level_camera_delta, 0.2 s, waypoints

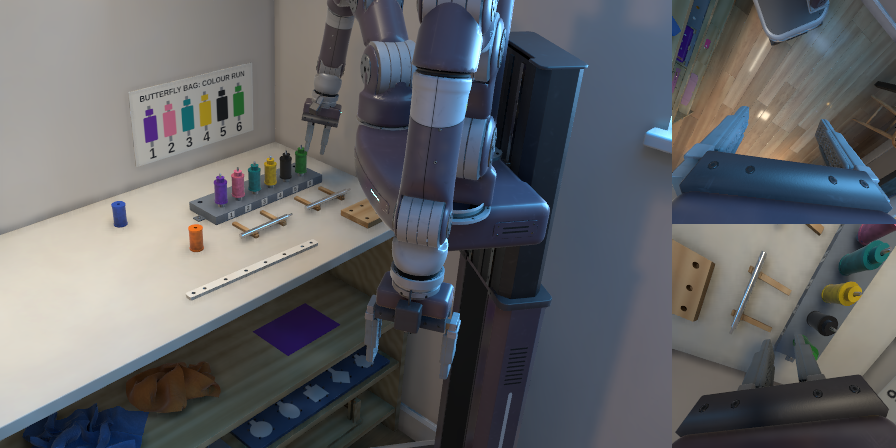R -28 777 1829, -16 99 -4, -98 -15 8, 30. L 125 665 824, 0 100 1, 95 0 -31, 94. Base. Camera 1704, 2 48 88, 100 -4 0

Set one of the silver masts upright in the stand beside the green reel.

R513507486489516502500 L500500500500500500500 B500500500
